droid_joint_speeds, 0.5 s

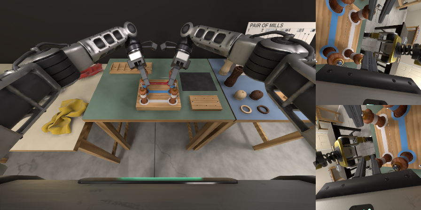R joints 83 13 -93 46 128 -104 -47, 464 -57 159, -62 34 -71, 75 0 -66, 16. L joints 78 11 -78 46 116 -108 -43, 463 48 161, -62 -34 -71, -75 0 66, 0. Torso joints 476. Base. Head 0 55. Camera 112 0 488, 57 0 -82, 0 -100 0

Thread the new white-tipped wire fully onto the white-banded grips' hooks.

[0.16, 0.51, -0.02, 1.15, -0.51, 0.82, 0.30, 0.85, 0.00, 0.00, 0.00, 0.00, 0.00, 0.00, 0.00, 1.00, -0.001, 0.000, 0.000, 0.000, 0.00, 0.00]
